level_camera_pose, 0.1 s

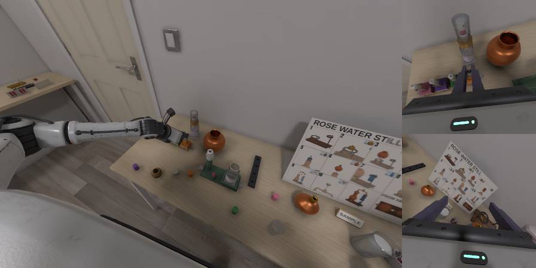R 573 284 -2, 27 55 79, 91 -41 -2, 128. L -85 507 490, 38 72 58, 84 0 -54, 14. Base. Head 20 46. Camera 1340, 0 72 70, 100 0 0
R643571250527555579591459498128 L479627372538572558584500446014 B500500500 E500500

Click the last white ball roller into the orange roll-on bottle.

L479627372537573558584500446029
